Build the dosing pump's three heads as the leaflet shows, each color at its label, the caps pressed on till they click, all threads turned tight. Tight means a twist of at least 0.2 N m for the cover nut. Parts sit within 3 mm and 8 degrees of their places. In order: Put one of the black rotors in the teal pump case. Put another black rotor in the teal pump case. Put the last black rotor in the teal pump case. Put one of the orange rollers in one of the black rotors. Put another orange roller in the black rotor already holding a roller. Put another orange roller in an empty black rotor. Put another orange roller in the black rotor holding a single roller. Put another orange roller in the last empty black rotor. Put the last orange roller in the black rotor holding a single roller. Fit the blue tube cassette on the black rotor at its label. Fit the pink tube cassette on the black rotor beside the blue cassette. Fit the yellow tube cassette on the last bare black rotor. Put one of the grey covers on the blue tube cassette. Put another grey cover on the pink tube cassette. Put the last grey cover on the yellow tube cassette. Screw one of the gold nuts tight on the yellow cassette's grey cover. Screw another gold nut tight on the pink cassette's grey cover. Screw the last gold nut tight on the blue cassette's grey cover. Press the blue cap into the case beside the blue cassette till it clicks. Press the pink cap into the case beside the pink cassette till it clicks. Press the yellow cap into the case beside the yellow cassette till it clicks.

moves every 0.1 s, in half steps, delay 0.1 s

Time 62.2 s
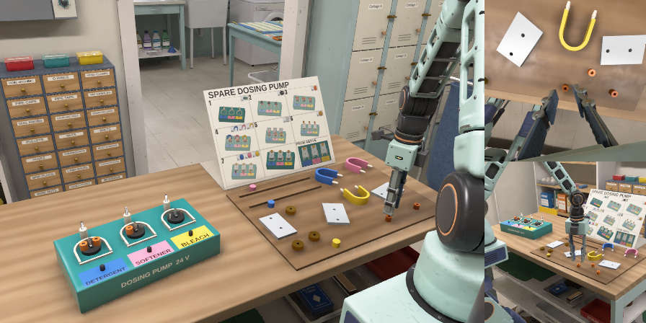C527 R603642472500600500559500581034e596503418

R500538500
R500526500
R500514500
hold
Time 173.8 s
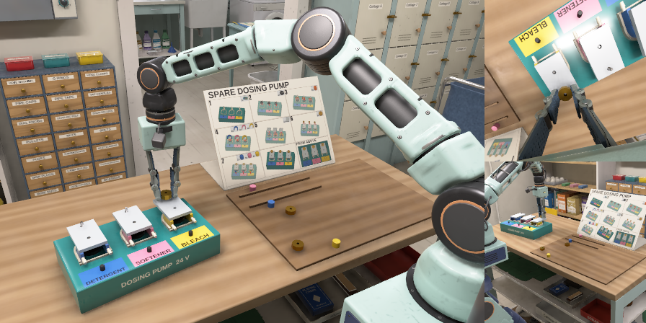C527 R459627458500600500405500470026e536531425

R498500499500608500500
R498500499500612500500
R498500499501612498500
R497500501501612498500
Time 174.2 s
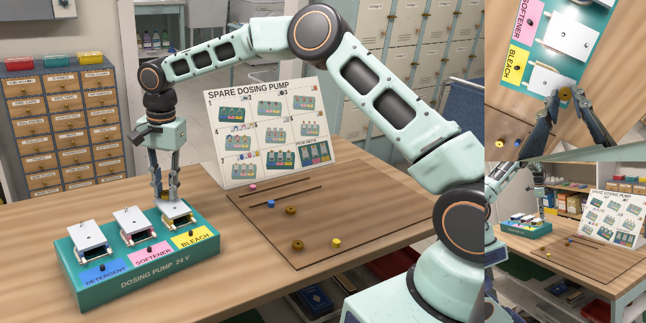C527 R459627458500600500412500547026e534528421

R497500501498612499500
R497500501498610499500
R497500501500610500500
R497500501500612500500
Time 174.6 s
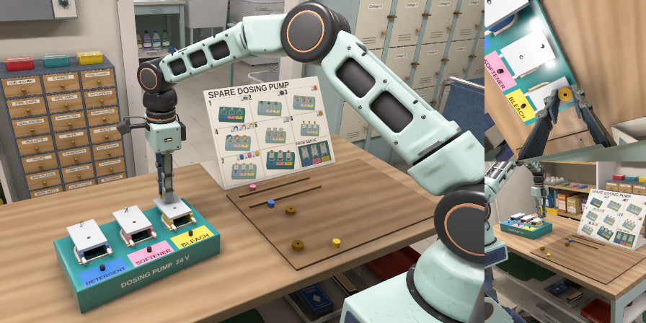C527 R459627458500600500476500597026e531527416

R499500502498612499500
R499502502498612499500
R499502502500612500500
R499502502500612500500
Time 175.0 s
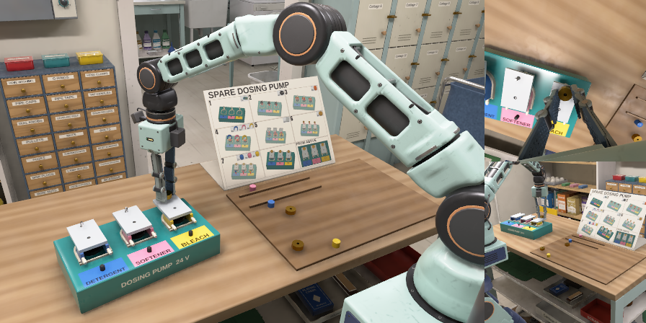C527 R459627458500600500556500583026e527526412

R499502502501612498500
R499502502499612497500
R500502500500610500500
R500502500500610500500
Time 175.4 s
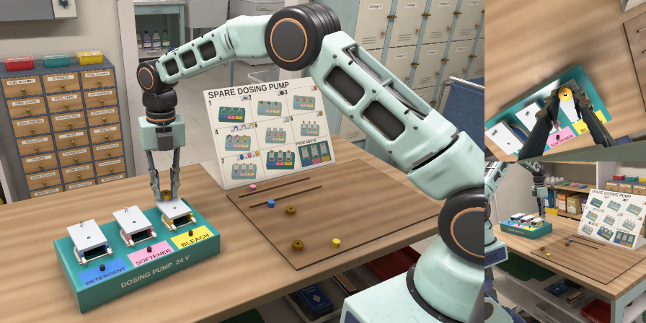C527 R459627458500600500599500513026e524526408

R500502500501612498500
R500502500501612498500
R500502500501612498500
R500502500499612497500
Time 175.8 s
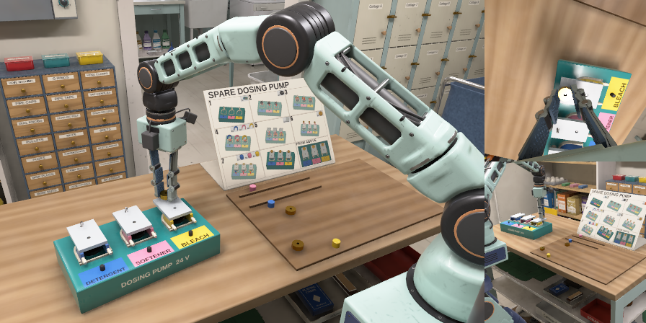C527 R459627458499600500576501435026e521527403

R500502500499610497500
R500502500499612497500
R500502500500610500500
R500502500500602500500
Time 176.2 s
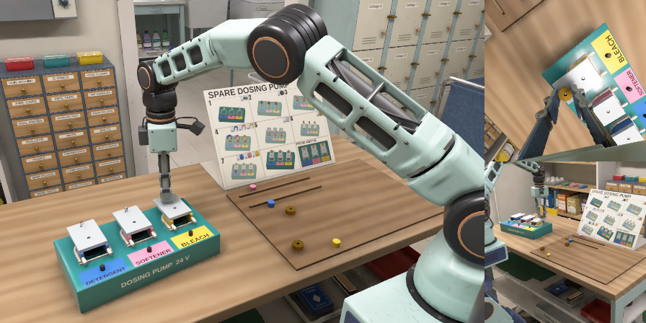C527 R458627458500600500502500400026e517528399

R500502500500566500500
hold
hold
hold
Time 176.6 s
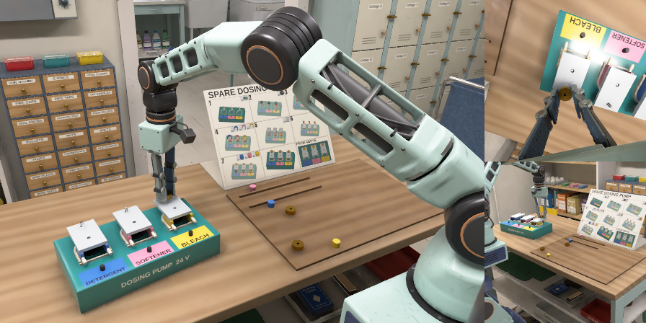C527 R458627457500600500464500407026e516529397

R500502500500496500512
R500502500500484500500
R500502500500446500500
R499500502500408500500
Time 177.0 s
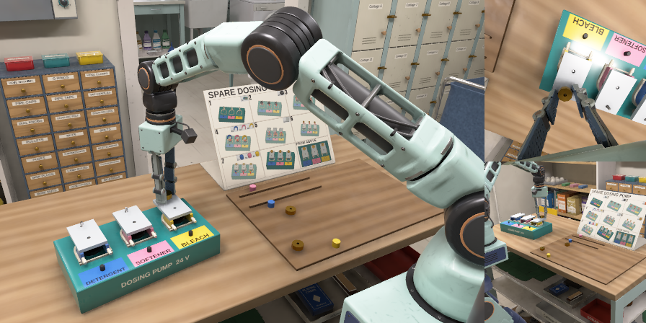C527 R459627457500600500482500402038e517529398

R497498501500392500500
R498498499500388500500
R500498500500388500500
R500500500499390502500
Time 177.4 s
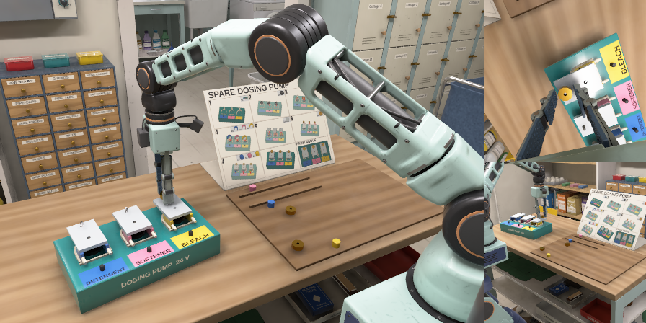C527 R458627458500600500560500420038e520527403

R500500500499390502500
R500500500500390500500
R500500500500388500500
R500500500500388500500
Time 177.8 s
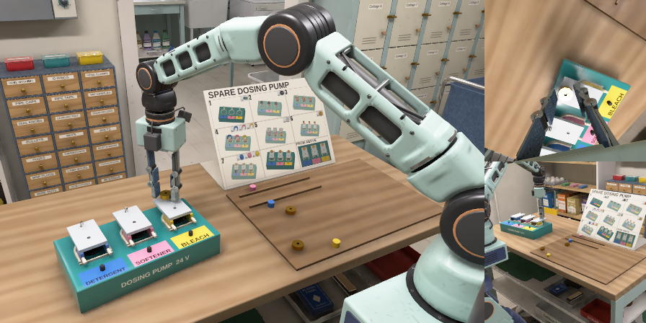C527 R458627458500600500600500491038e523527407

R500500500500390500500
R499500497499388502500
R501500498499388502500
R502500501500390500500
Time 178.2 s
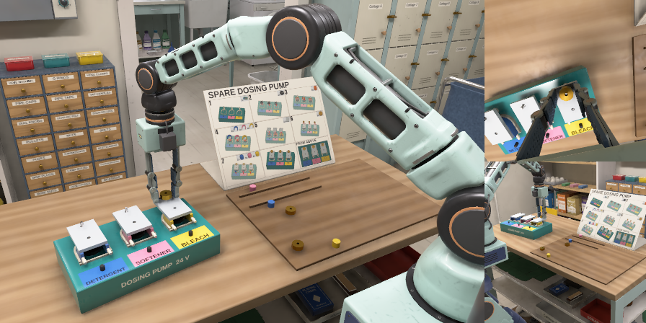C527 R458627457500600500573500568038e527526411

R500500500500390500500
R498500499500388500500
R500500500500390500500
R500500500500388500500
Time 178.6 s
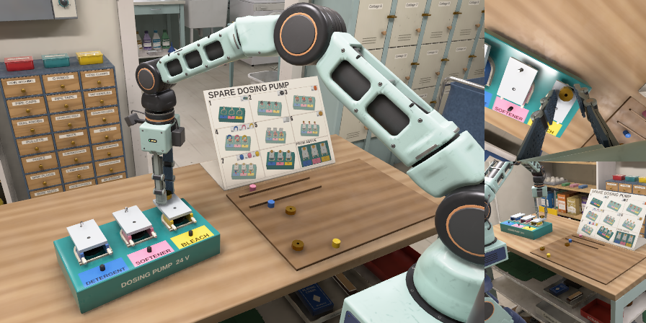C527 R458627457500600500498500600038e530527416

R500500500499390502500
R500500500499390502500
R502500501500388500500
R500500500502390501500
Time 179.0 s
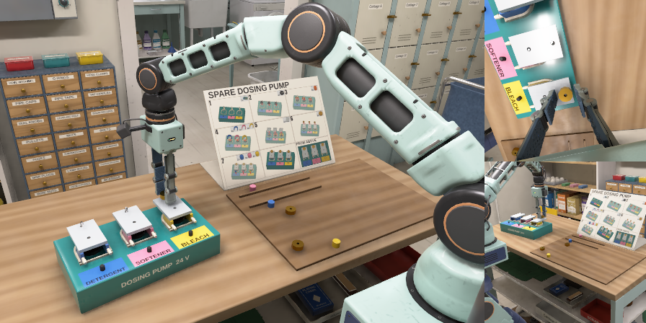C527 R458627458500600500424500565038e533529420

R500500500500390500500
R500500500500388500500
R500500500499388502500
R500500500499396502500
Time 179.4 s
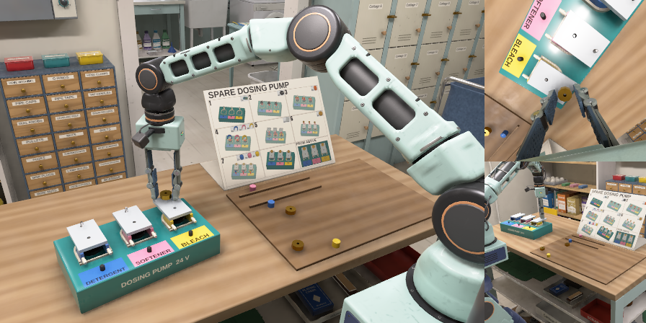C527 R458627458500600500401500487038e536531424

R500500500500436500500
R498502499500478500500
R500500500
hold
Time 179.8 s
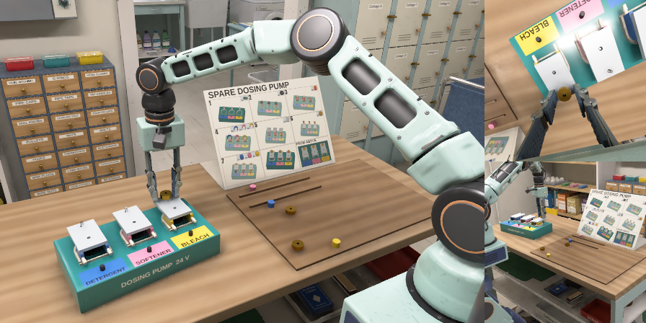C527 R458627458500600500409500459038e537532426

R500500500500502500478
R500500500
hold
hold
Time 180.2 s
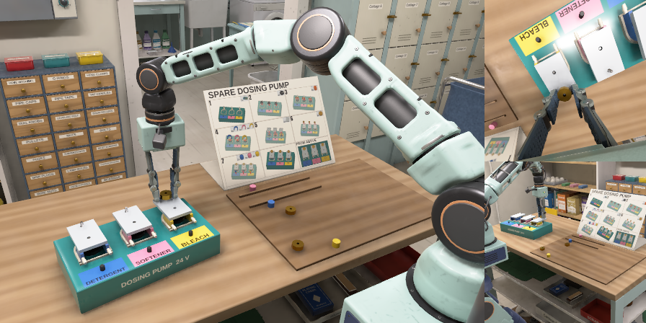C527 R459627458500600500408500460026e537532426

hold
hold
hold
hold
R496500499500548500500
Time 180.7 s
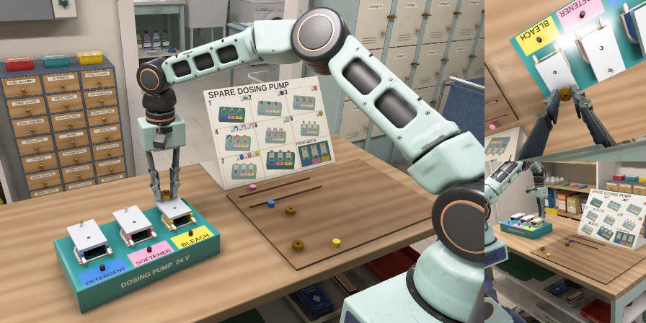C527 R459627458500600500408500460026e537532426

R496500499500598500500
R496500499500616500500
R496500499500618500500
R496500499500618500500
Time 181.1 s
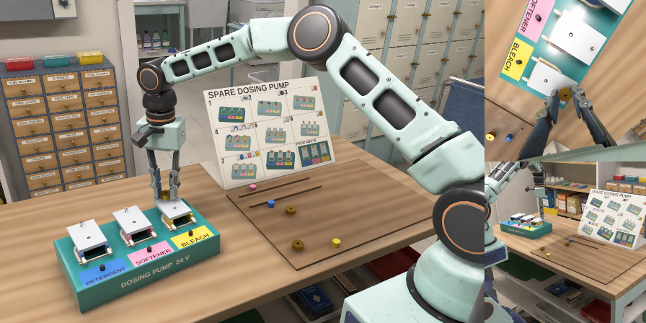C527 R459627458500600500407500537026e534529422

R496500499500618500500
R496500499500618500500
R496500499498618499500
R496500501498620499500e486500485
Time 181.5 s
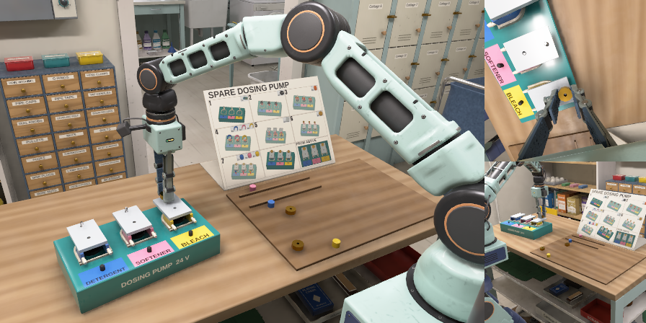C527 R459627458500600500469500595026e531527417

R496500501498618499500
R496502501498618499500
R496502501500618500500
R496502501500618500500
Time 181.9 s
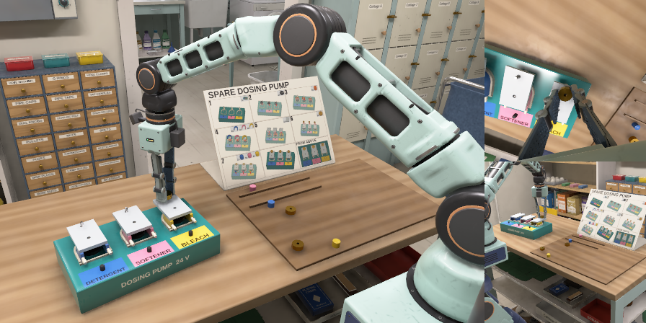C527 R458627458500600500554500584026e528527413

R497502501500618500500
R497502501500620500500
R497502501500614500500
R497502501500594500500
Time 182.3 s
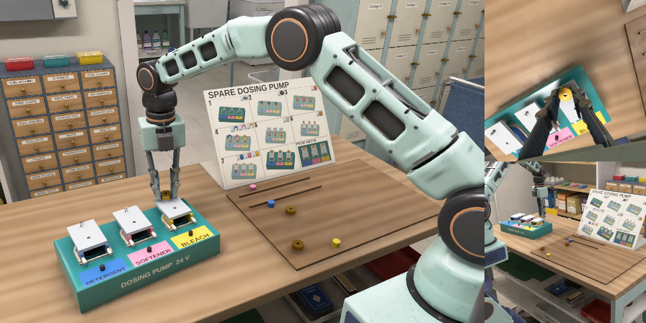C527 R458627458500600500599500515027e525527409

R498502499500570500500
R498502499500560500500
R496500499500556500500
R496500499500554500500
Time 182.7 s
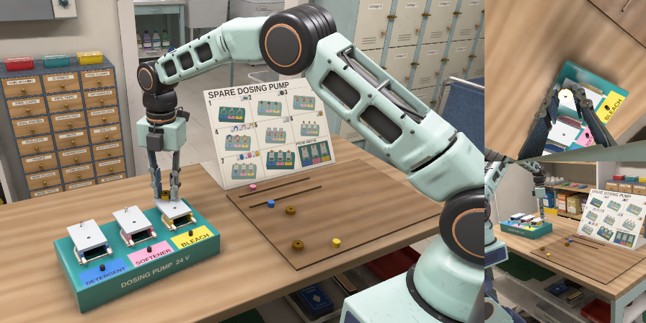C527 R459627458500600500595500469028e523527406

R496498499500554500500
R496498499500554500500
R496498499500548500500
R497498501502534501500
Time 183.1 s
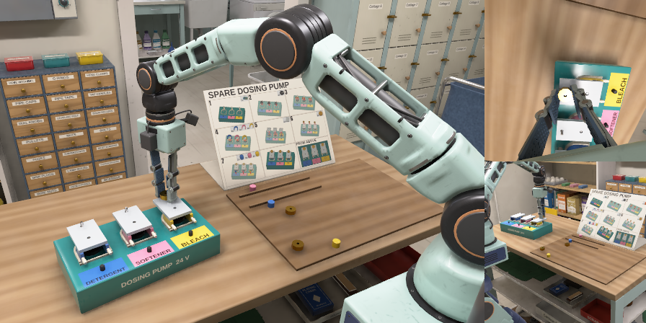C527 R459627458501600500577499437027e521528404

hold
R497498501
hold
R497498501499502502512
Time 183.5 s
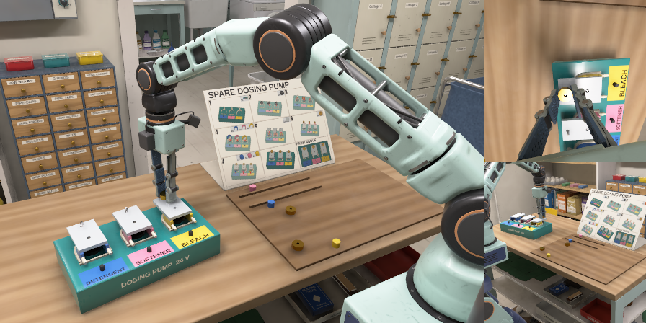C527 R459627458501600500574500433027e521527404

hold
R500498500500502500500
hold
R500502500
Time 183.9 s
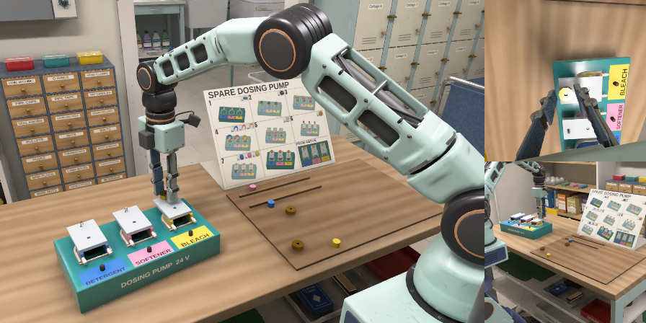C527 R458627458500600500573500432039e521527404

hold
hold
hold
R506470502500496500500
R518446504500486500506
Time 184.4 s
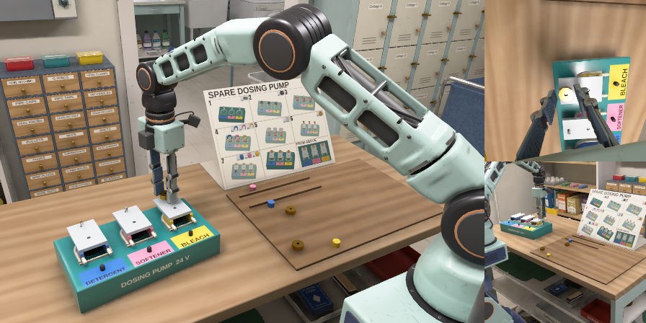C527 R458627458500600500573500432039e522526404

R557446513500464500500
R599472521500442500500
R622498526500428500500
R628518528500420500500
